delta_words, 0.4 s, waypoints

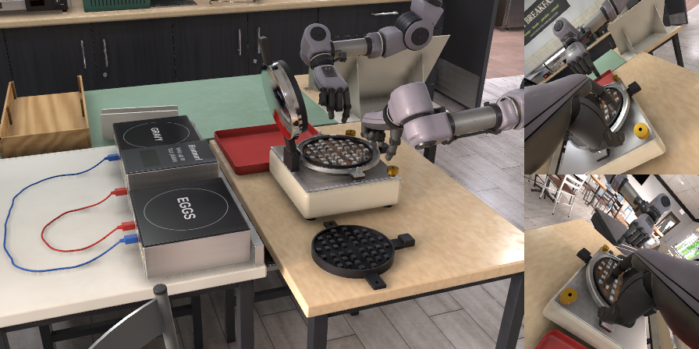R 199 587 1510, 1 99 -17, 35 -16 -92, 25, tips 15 19 124, 23 75 125, 5 43 75, -11 40 66, -27 38 59. L 289 589 1302, 1 98 21, 31 20 -93, 23, tips 14 -20 124, 23 -73 125, 5 -44 74, -11 -40 66, -27 -37 59. Base. Camera 747, 0 45 89, 100 0 0

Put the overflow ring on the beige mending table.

R left 75 down 1 near 39 tipnear 18 cw 13 tipright 2 open 4t500497500i500503500m500500499r500500499l500500500 L left 36 down 2 tipaway 22 ccw 19 tipright 2 close 1t500500500i500500500m500500500r500499499l500499499 B500500500
